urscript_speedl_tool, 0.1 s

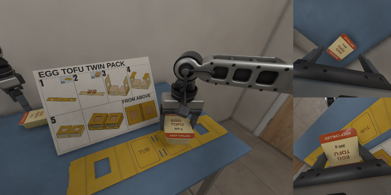R 100 311 293, -1 100 0, -100 -1 1, 88. L -508 297 405, 0 100 0, -84 0 54, 110. Base. Camera 417, 0 55 83, 100 0 0

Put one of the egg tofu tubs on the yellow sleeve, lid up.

speedl(in_tool([-0.060, -0.004, 0.032, -0.02, 0.01, -0.92]), a=5) # right
rq_move(75) # right
speedl(in_tool([-0.042, 0.005, 0.017, 0.00, 0.00, 0.96]), a=5) # left
rq_move(0) # left
set_base([0.000, 0.000, 0.00])
